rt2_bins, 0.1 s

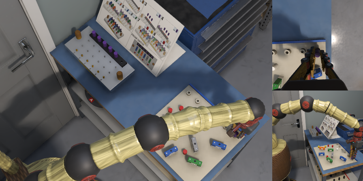R 783 -228 54, 0 0 -100, 10 -100 0, 15. Camera 185 -400 1658, 22 33 -92, 80 -60 -3

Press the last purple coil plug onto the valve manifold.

0 128 128 128 128 128 128 255
